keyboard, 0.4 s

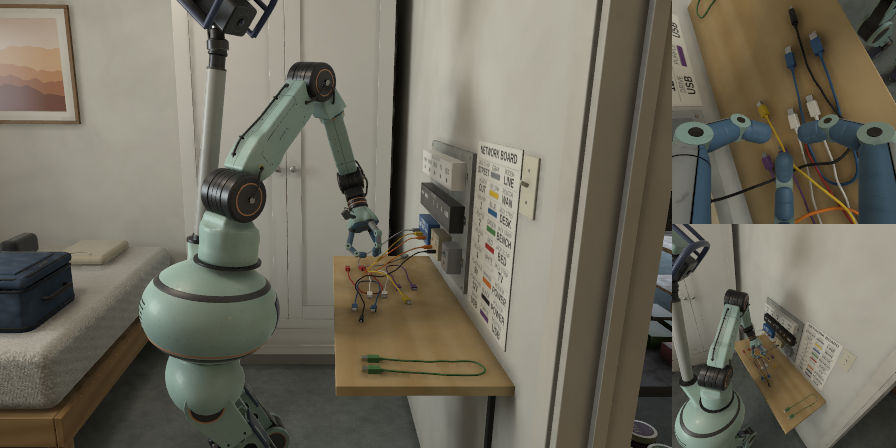R 110 425 1414, 25 80 -55, -41 60 69, 28, tips 0 -22 133, 19 12 132, -19 11 133. Base. Camera 1344, 0 23 97, 100 -1 0

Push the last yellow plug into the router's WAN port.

> d68 f60 s28 i3 e17 l2 x1
